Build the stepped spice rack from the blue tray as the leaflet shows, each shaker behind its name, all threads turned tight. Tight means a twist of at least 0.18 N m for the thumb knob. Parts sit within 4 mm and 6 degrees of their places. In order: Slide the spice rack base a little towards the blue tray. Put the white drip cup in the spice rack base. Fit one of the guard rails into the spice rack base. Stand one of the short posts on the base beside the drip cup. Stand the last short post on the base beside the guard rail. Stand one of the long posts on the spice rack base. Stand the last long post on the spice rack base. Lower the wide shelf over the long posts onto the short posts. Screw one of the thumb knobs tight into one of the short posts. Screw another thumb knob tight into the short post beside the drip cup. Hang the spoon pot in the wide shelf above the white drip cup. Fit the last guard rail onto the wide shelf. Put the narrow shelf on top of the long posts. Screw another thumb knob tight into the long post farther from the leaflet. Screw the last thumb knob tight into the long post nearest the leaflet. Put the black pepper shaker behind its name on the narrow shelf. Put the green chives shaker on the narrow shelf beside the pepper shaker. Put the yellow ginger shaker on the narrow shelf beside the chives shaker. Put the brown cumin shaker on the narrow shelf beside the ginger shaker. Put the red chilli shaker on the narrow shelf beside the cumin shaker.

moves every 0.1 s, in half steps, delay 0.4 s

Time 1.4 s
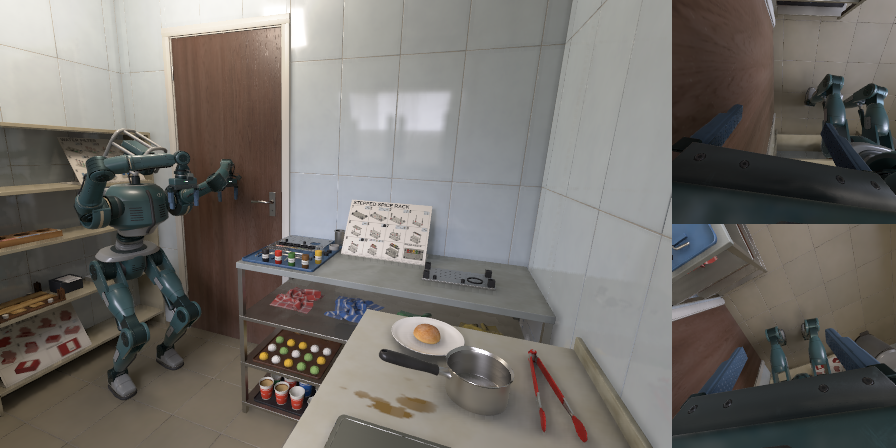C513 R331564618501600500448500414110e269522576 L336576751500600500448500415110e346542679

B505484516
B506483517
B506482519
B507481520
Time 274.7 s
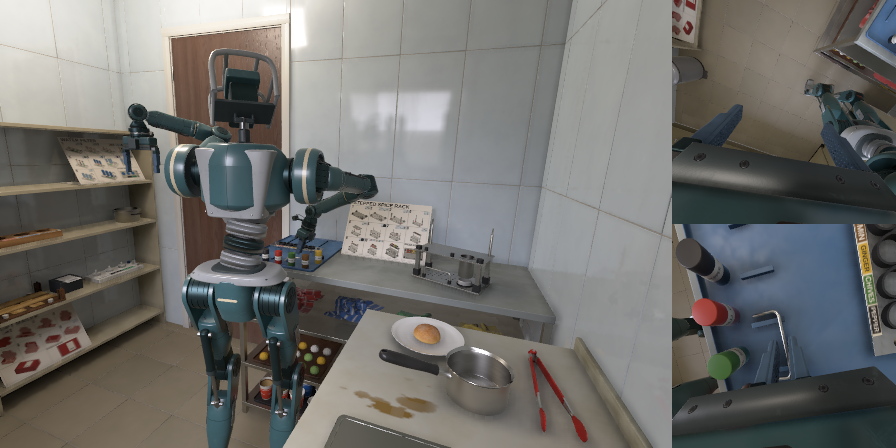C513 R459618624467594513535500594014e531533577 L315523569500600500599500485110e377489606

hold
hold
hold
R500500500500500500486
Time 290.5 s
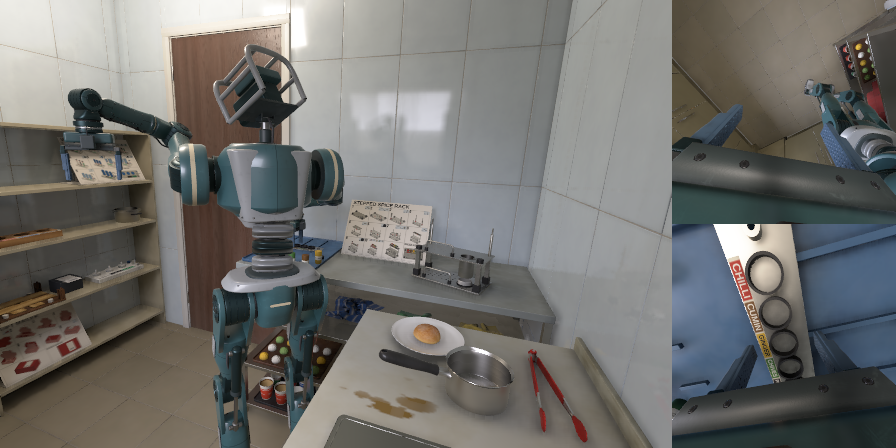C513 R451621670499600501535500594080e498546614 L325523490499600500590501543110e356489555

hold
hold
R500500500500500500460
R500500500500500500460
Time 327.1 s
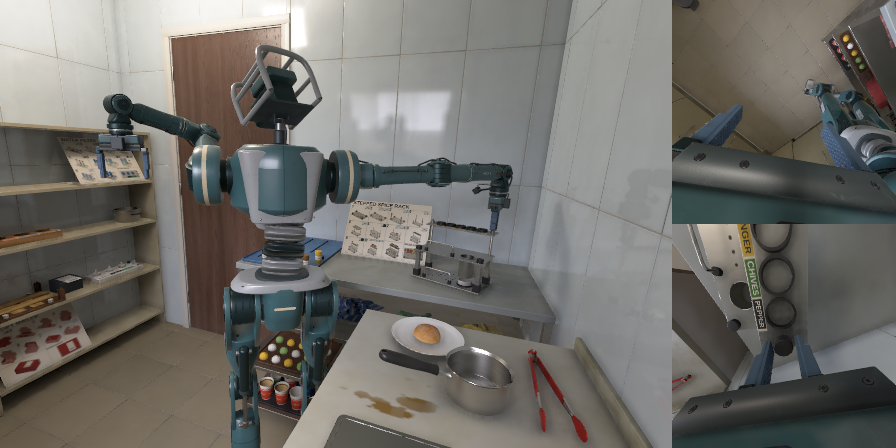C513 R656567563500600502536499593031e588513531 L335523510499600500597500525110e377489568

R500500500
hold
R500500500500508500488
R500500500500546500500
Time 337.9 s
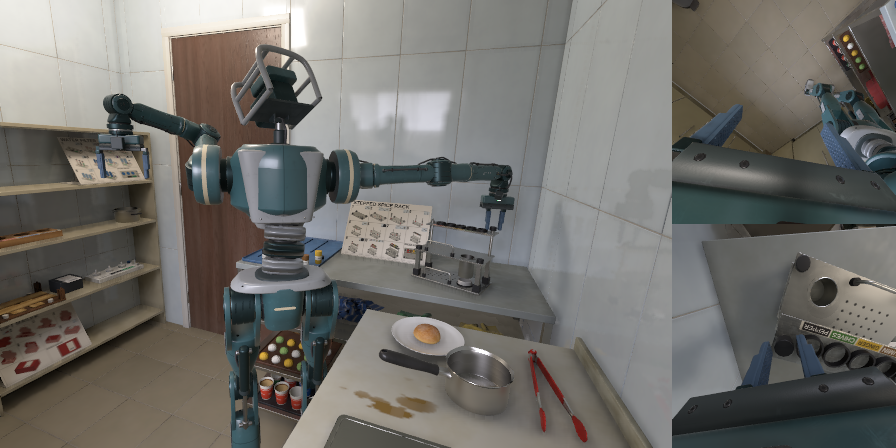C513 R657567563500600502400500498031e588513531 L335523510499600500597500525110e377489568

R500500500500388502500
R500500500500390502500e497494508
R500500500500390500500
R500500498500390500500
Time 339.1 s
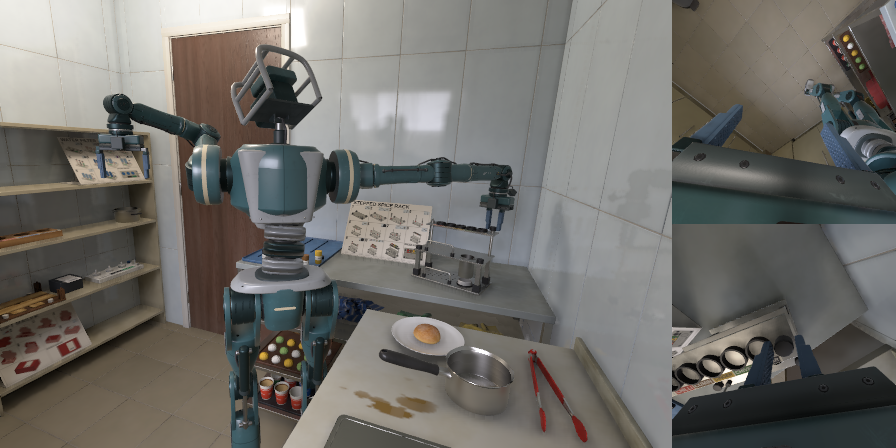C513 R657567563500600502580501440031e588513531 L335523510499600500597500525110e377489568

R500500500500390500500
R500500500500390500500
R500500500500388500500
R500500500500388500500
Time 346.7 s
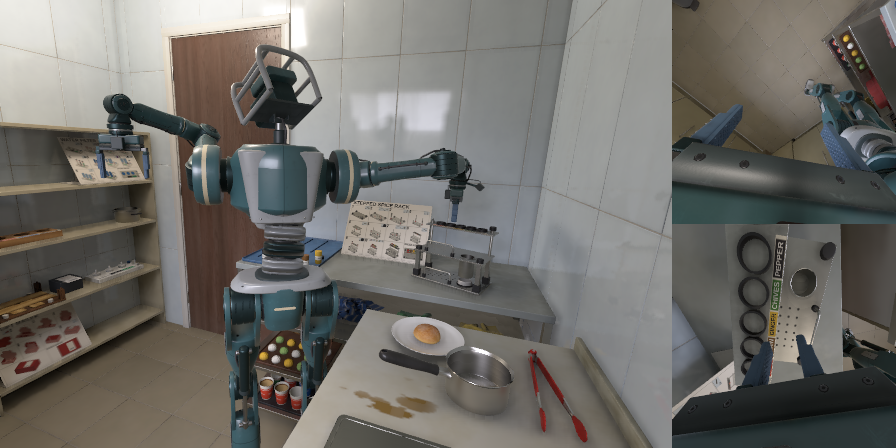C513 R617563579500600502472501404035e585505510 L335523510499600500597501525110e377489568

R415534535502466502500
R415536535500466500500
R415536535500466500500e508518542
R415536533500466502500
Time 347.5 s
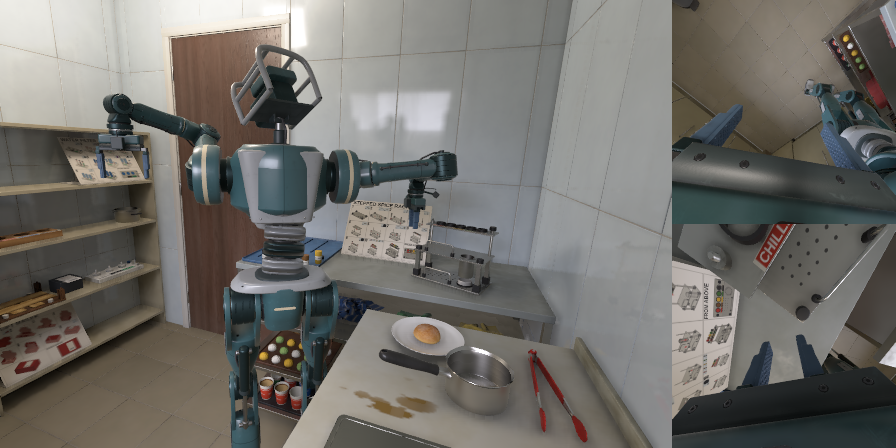C513 R580575594500600502523501403035e587509520 L335523510499600500597501525110e377489568

R415534535502466500500
R415534535502466500500
R413534535500466502500
R413534535500466502500
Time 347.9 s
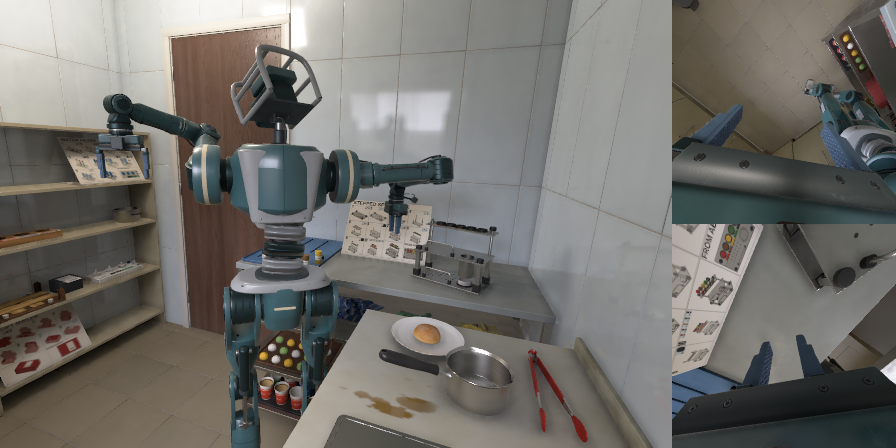C513 R562583601500600501547501412035e588512534 L335523510499600500597500525110e377489568

R415536535500466500500
R417536533500466500500
R415536533500466500500
R415534533502464500500
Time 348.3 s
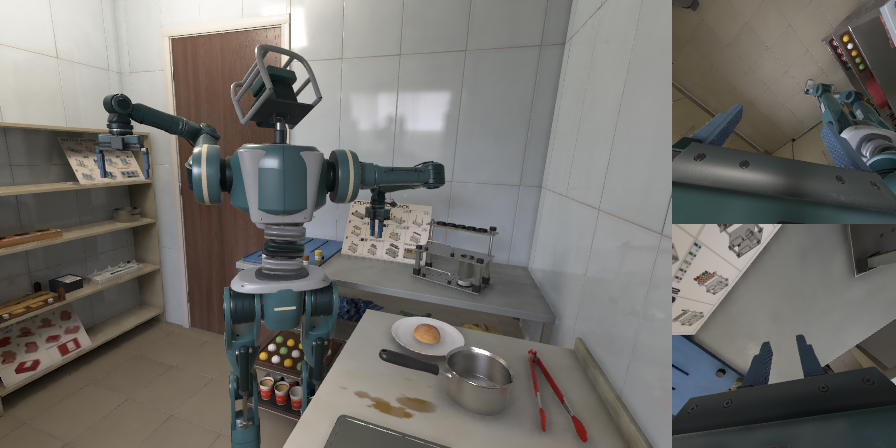C513 R540592610499600501571501429035e585519551 L335523510499600500597501525110e377489568

R415534535502464500500e452530572
R415536535500466500500
R415534535500466500500
R415536533500466500500
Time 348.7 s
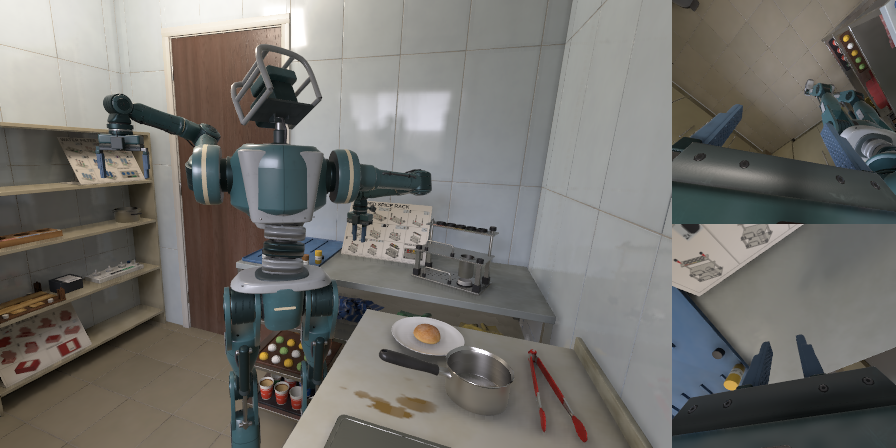C513 R524599616499600501585501447035e577528568 L335523510499600500597501525110e377489568

R417534533502466500500
R419534531502468500500
R425530530500470502500
R444522523500478502500
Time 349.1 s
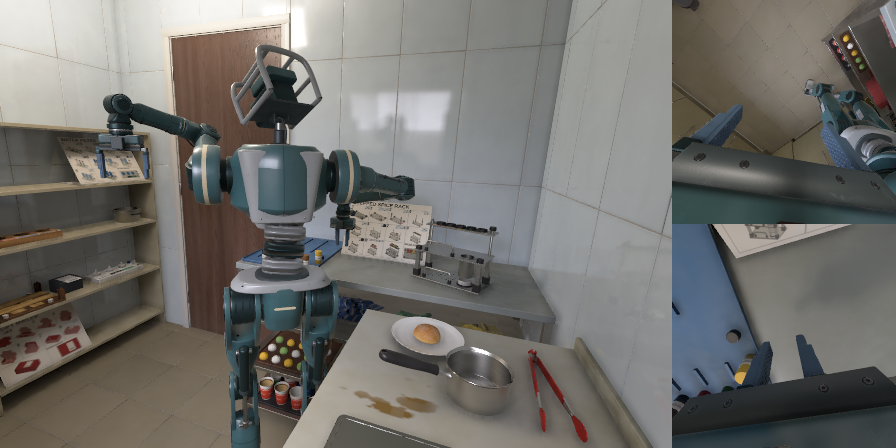C513 R506606624499600501596501471035e564535583 L335523510499600500597501525110e377489568

R466514514502486500500
R485506506
hold
hold
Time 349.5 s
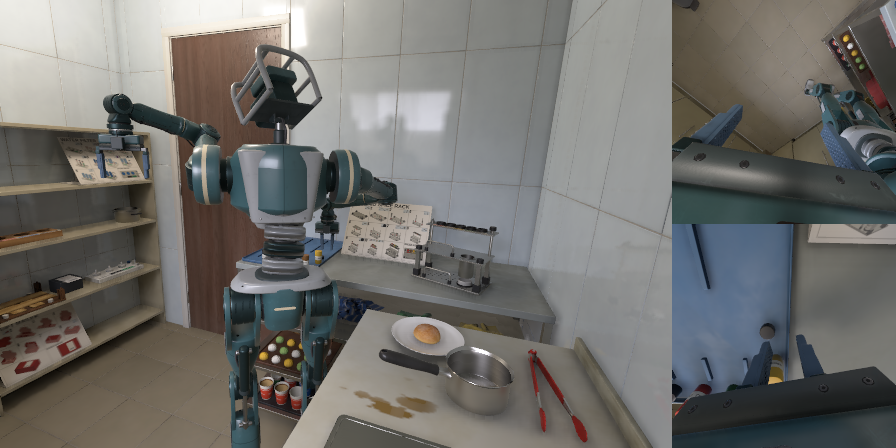C513 R488613631499600500600501495035e550540591 L335523510499600500597501525110e377489568

hold
R500506500
R500514500
R500526498
R500532498
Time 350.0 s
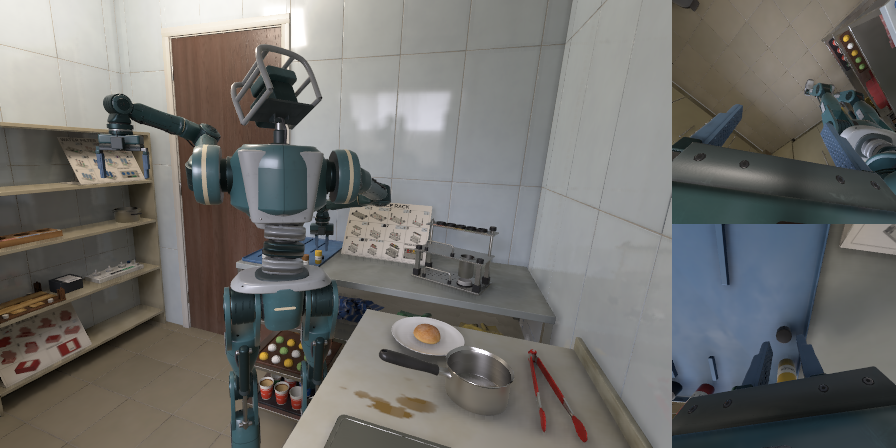C513 R486614632499600501600501498035e548541592 L335523510499600500597501525110e377489568

R500532498
R500528500e492506503
R500520502
R500512502
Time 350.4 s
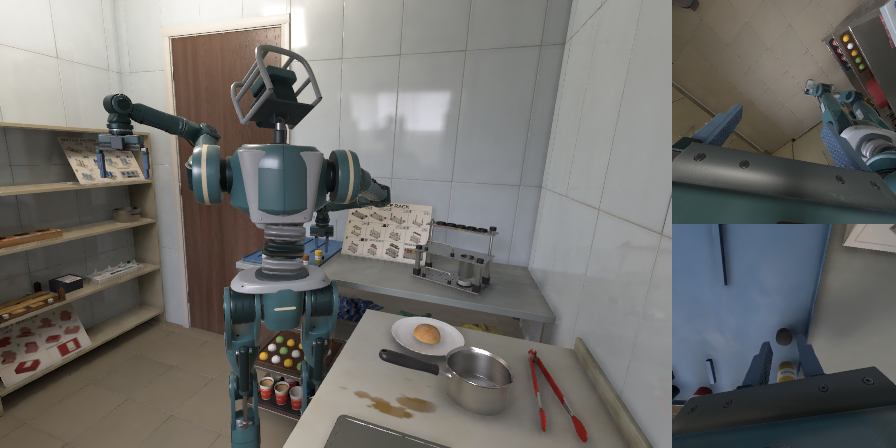C513 R486618631499600501600501498035e547543592 L335523510499600500597500525110e377489568

hold
hold
hold
R500500500498500500466
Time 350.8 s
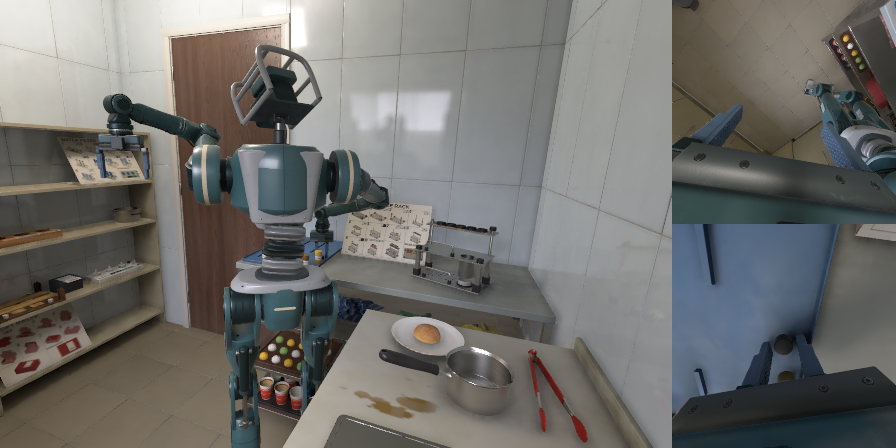C513 R486623632499600501600501498035e546544592 L335523510499600500597500525110e377489568

hold
hold
hold
hold
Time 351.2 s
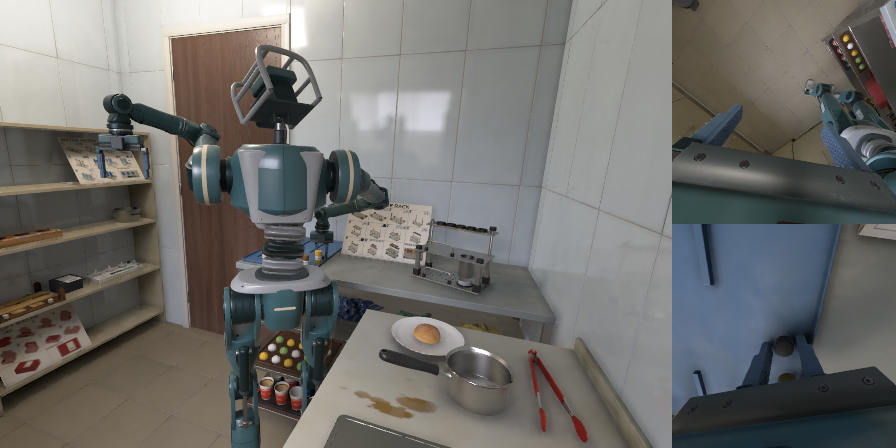C513 R486624632499600501600501498034e546544592 L335523510499600500597500525110e377489568

hold
R500496500
R500488500
R506478499500498500500
R515468496500494500500
R529462492500486500500
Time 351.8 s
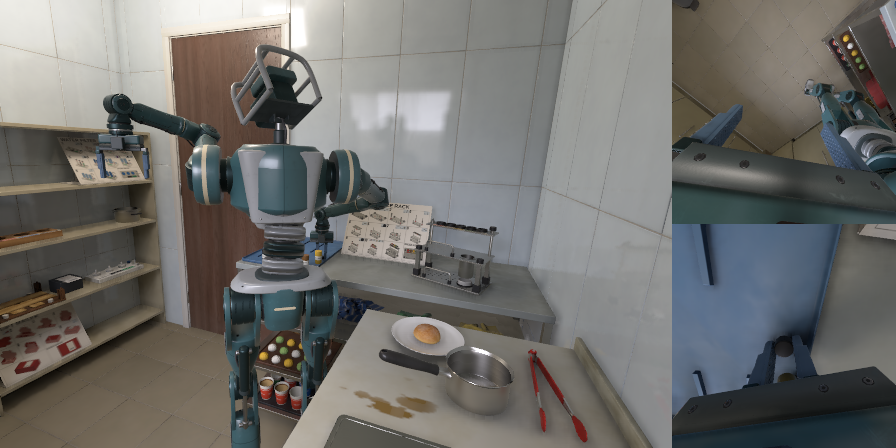C513 R486624632499600500600501498025e546544592 L335523510499600500597500525110e377489568

R552460489500478500500
R568460487500472500500
R577460484500468500500
R577462482500466500500
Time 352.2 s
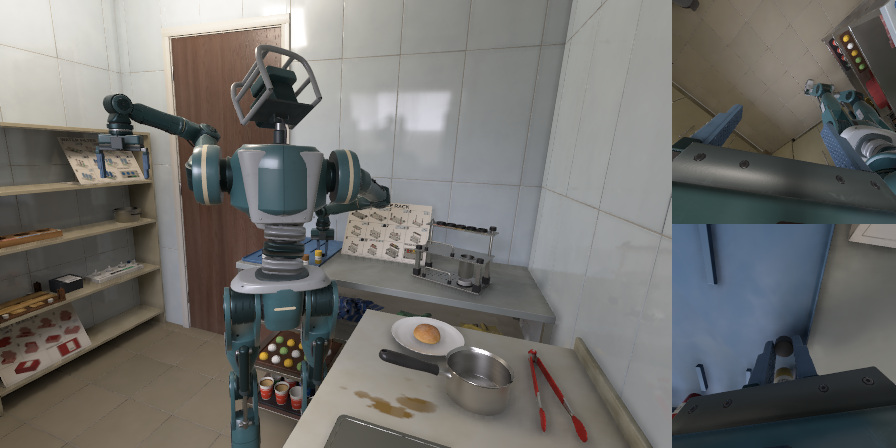C513 R488618631499600501600501501025e550541591 L335523510500600500597500525110e377489568

R579462482498466500500
R579460482498466500500
R579460482500466500500
R579460482500468500500
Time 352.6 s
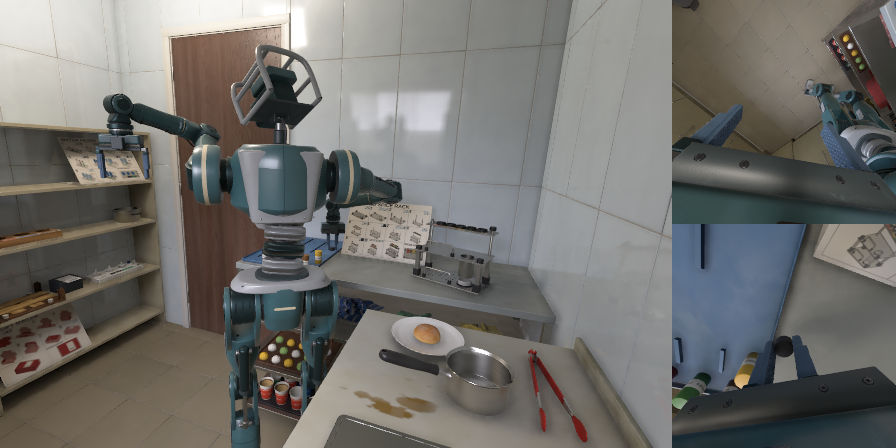C513 R503610628499600501597501523025e564534583 L335523510500600500597500525110e377489568

R579460482500468500500
R577460482500466500500
R579460482500466498500
R579460482498466498500
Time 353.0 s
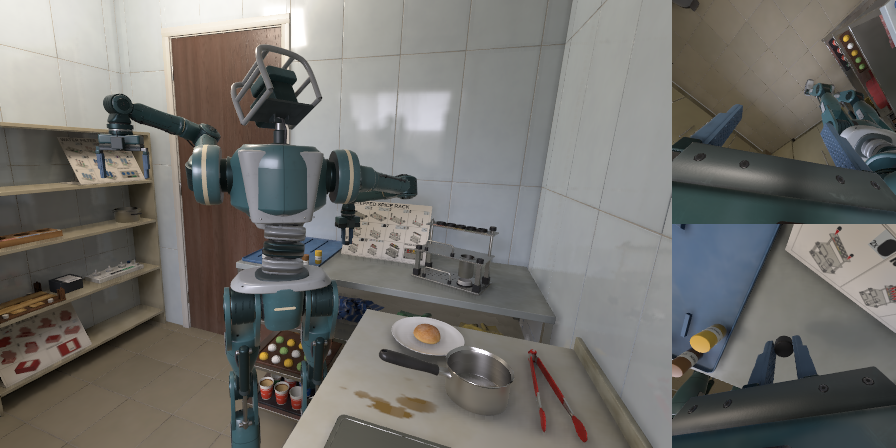C513 R520601624499600501588500547025e575528571 L335523510500600500597500525110e377489568

R579460484498466500500
R579462484500466500500
R579462482500466500500
R579460482500466500500
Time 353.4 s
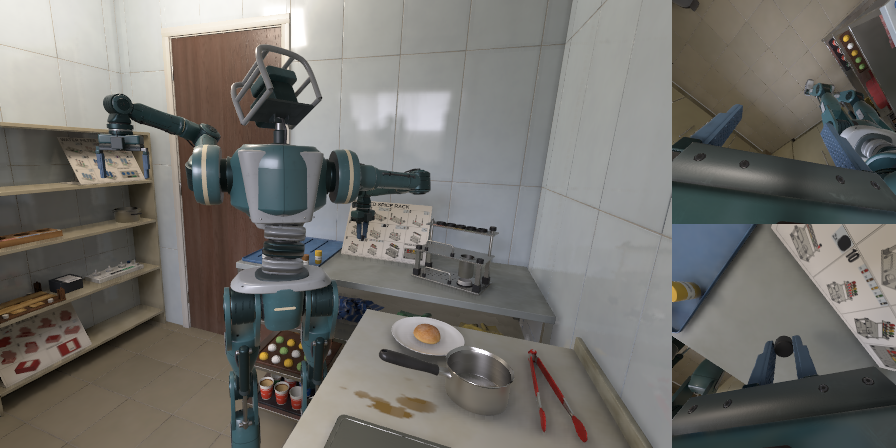C513 R537592620499600502574499567025e582522558 L335523510500600500597500525110e377489568

R579460482500466500500
R579460482500466500500
R579460482500466498500e510498459
R579460482500466498500e505500462
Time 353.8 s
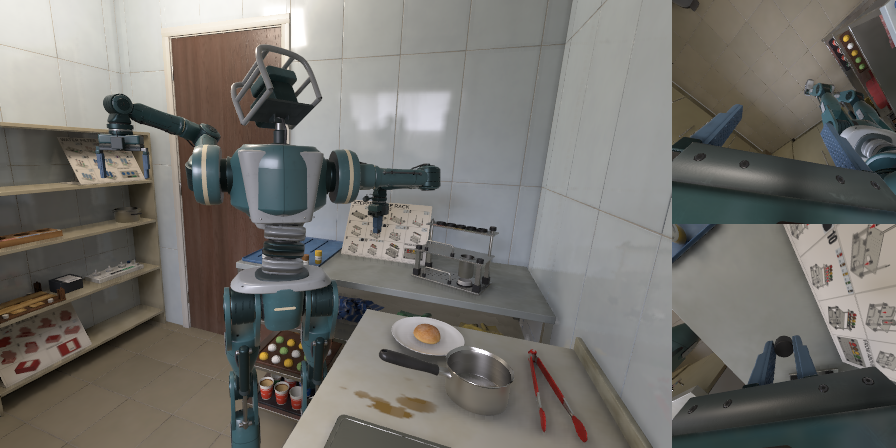C513 R554584616499600502555499584025e586517546 L335523510499600500597500525110e377489568

R579460482500468500500
R579462482498468500500
R579460484500466498500
R579460482500466498500
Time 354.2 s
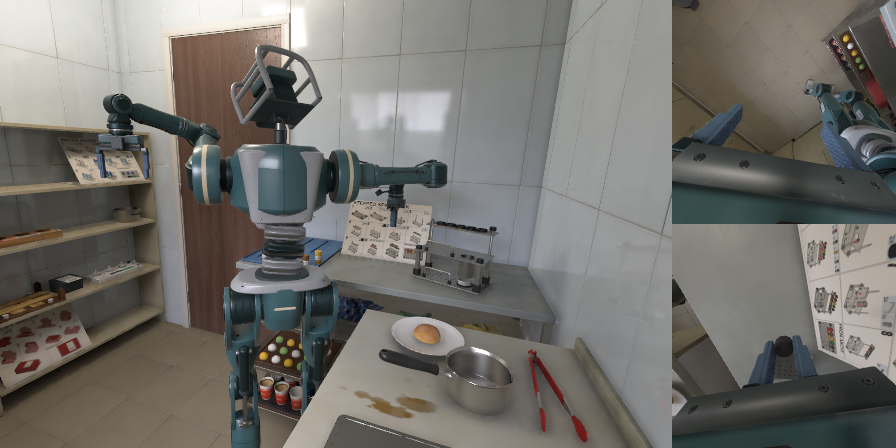C513 R572575612499600502532498595025e588515537 L335523510500600500597500525110e377489568

R579462482500466500500
R577468484500466500500
R573480484500468498500
R560492486500474498500
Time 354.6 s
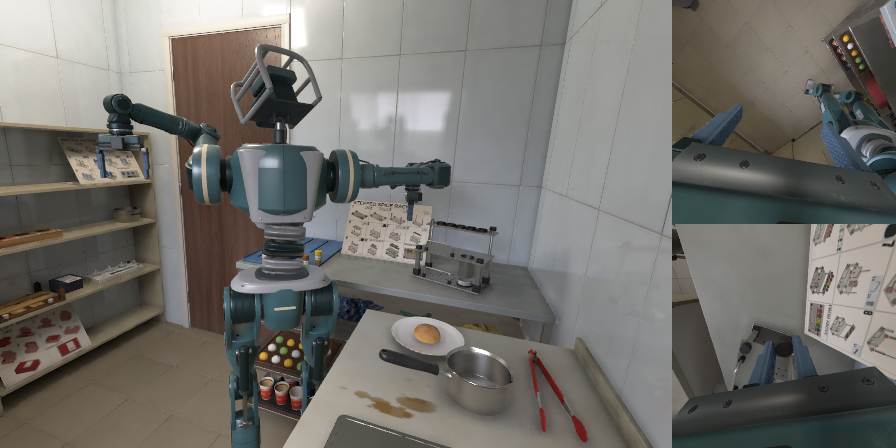C513 R589566609499600502508498600025e588514532 L335523510500600500597500525110e377489568

R542500492500482498500
R521504497500490500500
R508502499
hold
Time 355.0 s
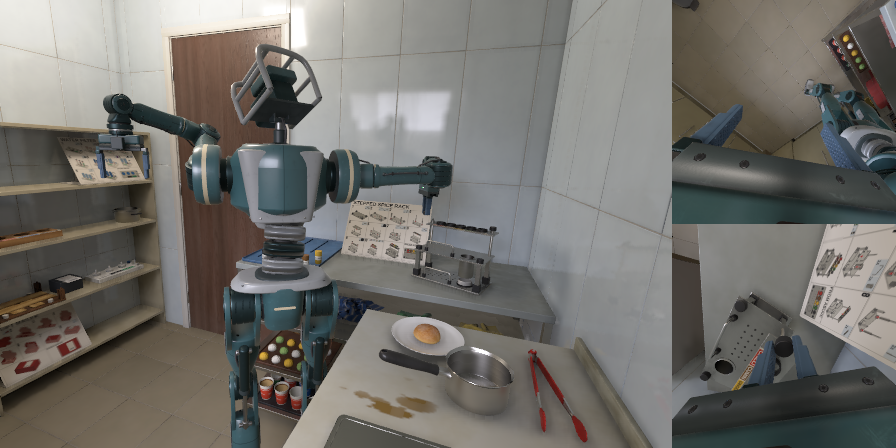C513 R606561604499600502482498598025e588514531 L335523510500600500597500525110e377489568

R500500500
hold
hold
R500504500
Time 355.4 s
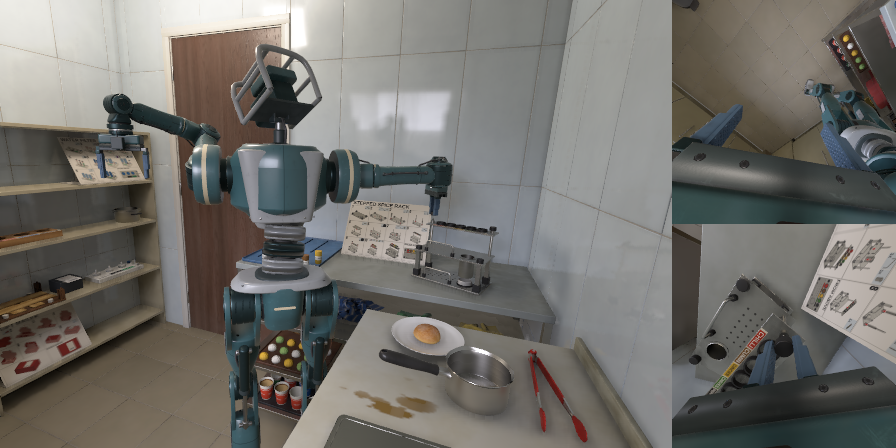C513 R609561604499600502477498597025e588514531 L335523510499600500597500525110e377489568

R500508500
R500512500
R500516500
R500516500
R500514500
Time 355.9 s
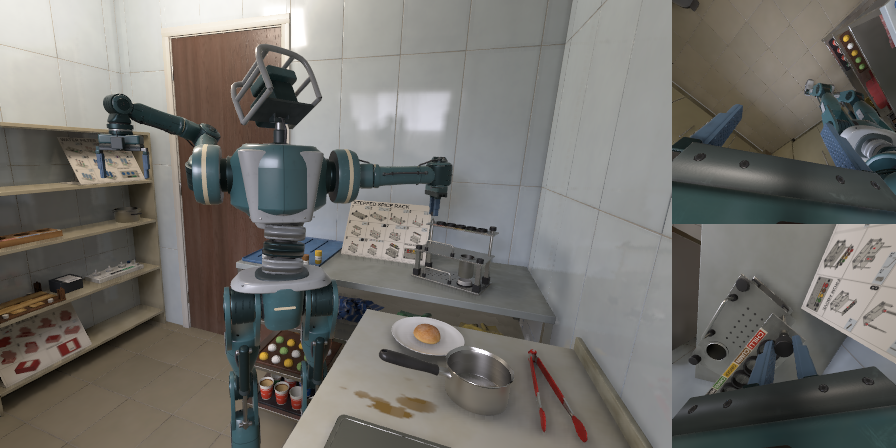C513 R609562604499600502478498597025e588514531 L335523510499600500597500525110e377489568

R500510500
R500506500
hold
hold
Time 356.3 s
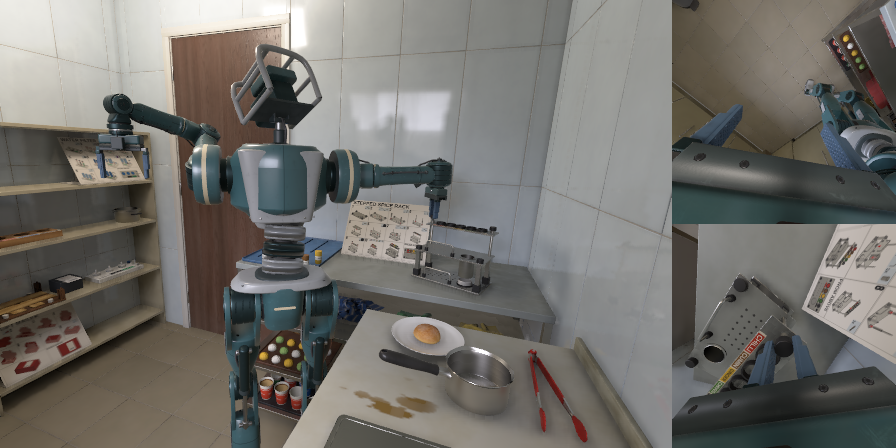C513 R609565604499600502478498597025e588513531 L335523510499600500597500525110e377489568

R500500500498546500500
R500500500498590500500e500508500
R500502500500608498500
R500502500500608498500
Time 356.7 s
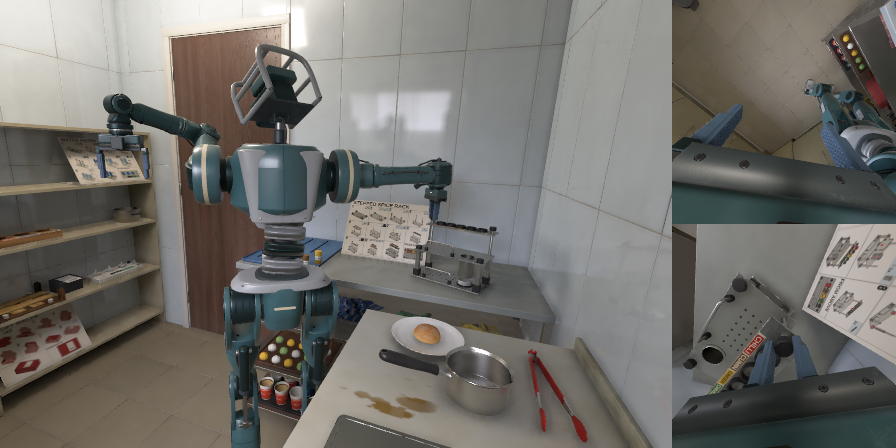C513 R609566604499600502478498597025e588513531 L335523510499600500597500525110e377489568

R500502500498610500500
R500502500500610500500
R500502500500610500500
R500502500500610500500
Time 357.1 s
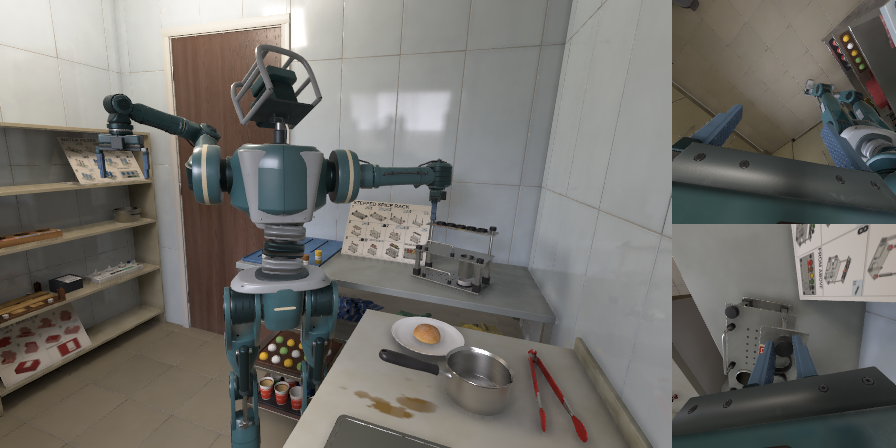C513 R609566604500600502548499588025e588514531 L335523510500600500597500525110e377489568

R500502500500610500500
R500502500500610500500e500506498
R500502500500608500500
R500502500500608500500
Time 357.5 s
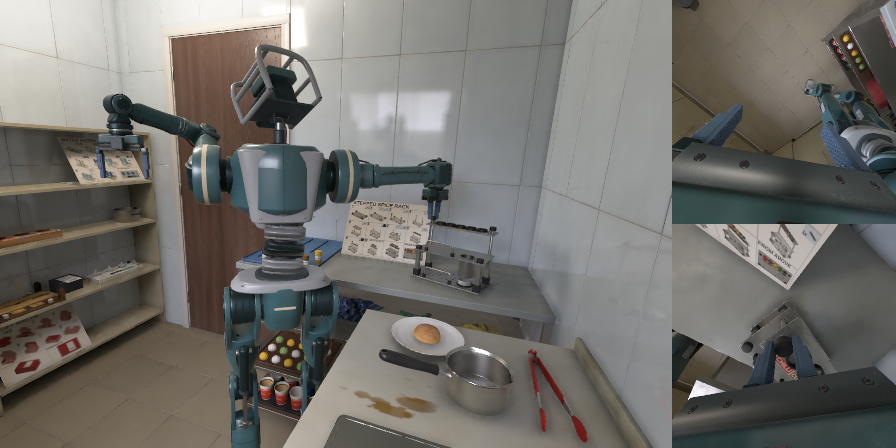C513 R609566604500600501597500524025e588513531 L335523510500600500597500525110e377489568

R500502500500610500500
R500502500500610500500
R500502500500610500500
R500502500500610500500
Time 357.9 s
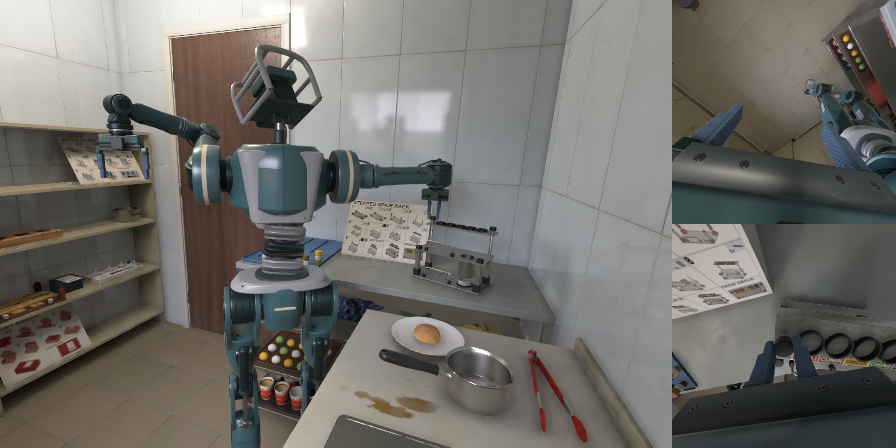C513 R609566604500600501585501447025e588514531 L335523510500600500597500525110e377489568

R500504500500610500500e500504498
R500504500498610500500
R500504500498610500500
R500504500498610500500
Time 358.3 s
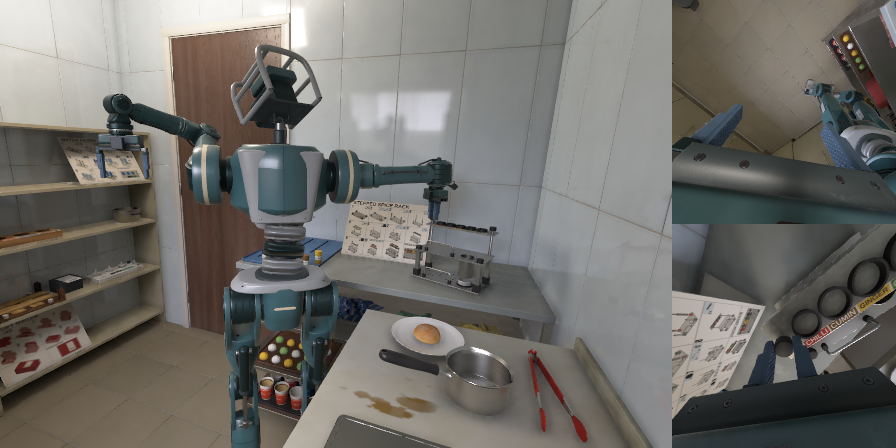C513 R609566604499600502519502402025e588513531 L335523510499600500597500525110e377489568

R500504500500610500500
R500504500500610500500
R500504500498608500500e500506500
R500504500498602500500
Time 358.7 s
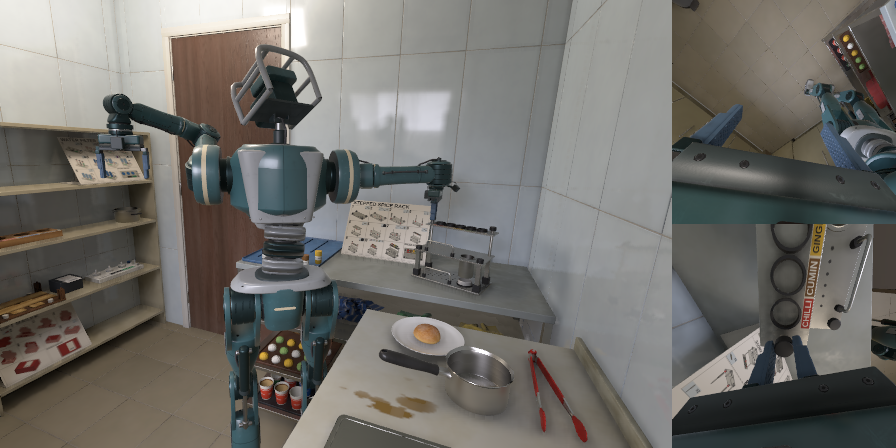C513 R609566604499600502441501419025e588513531 L335523510500600500597500525110e377489568

R500504502500564500500
R500504500500524500500
hold
hold
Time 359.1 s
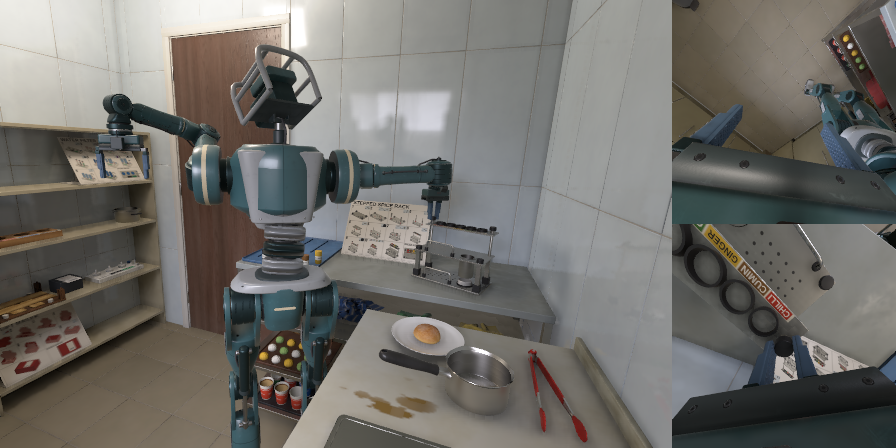C513 R609566604499600502401500485025e588513531 L335523510500600500597500525110e377489568

R500504502500454500510
R500504502500408500506
R500502500500388500500
R500498500500388500500
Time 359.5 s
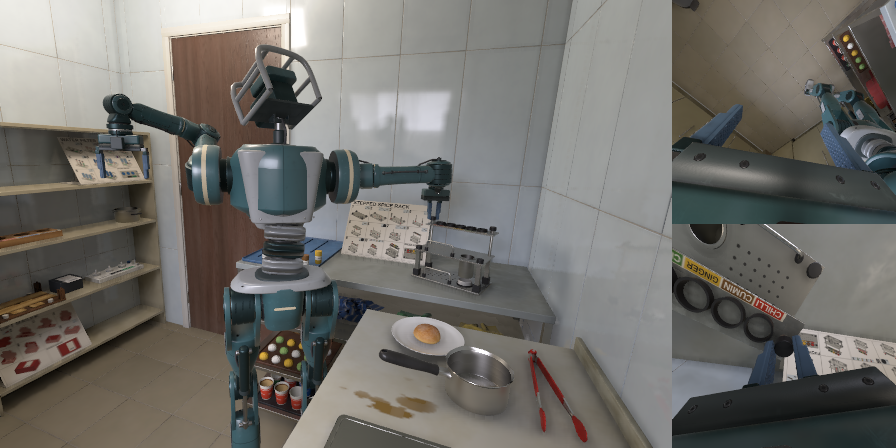C513 R609566604500600502400500496025e588513531 L335523510500600500597500525110e377489568

R500498500500390500500
R500500500500390500500e502508502
R500500500500388500500
R500500500500388502500
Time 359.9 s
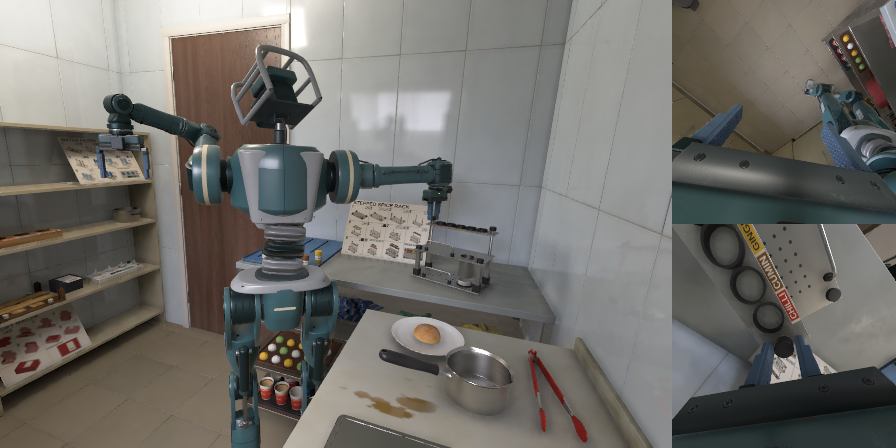C513 R609566604500600502429501430031e588513531 L335523510499600500597500525110e377489568

R500500500500390500500
R500500500500390500500
R500500500500390500500
R500500500500390500500
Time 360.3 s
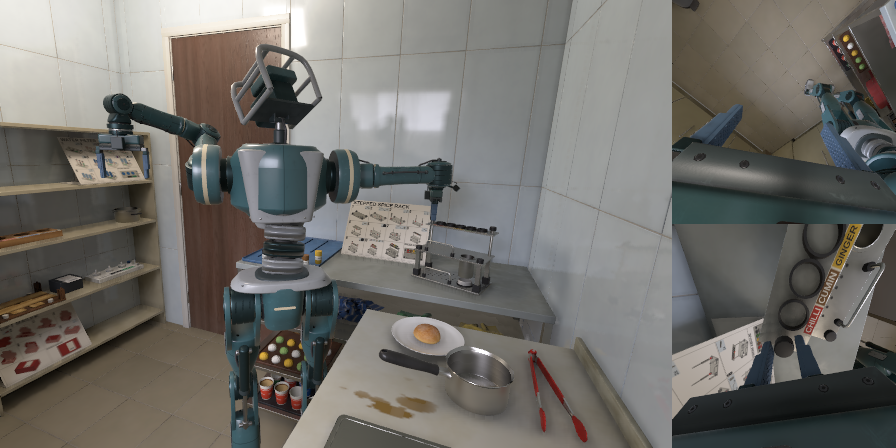C513 R609566604499600502504502400031e588513531 L335523510499600500597501525110e377489568

R500500500500390500500e501506504
R500500500500388500500
R500500500500388500500
R500500500500390500500
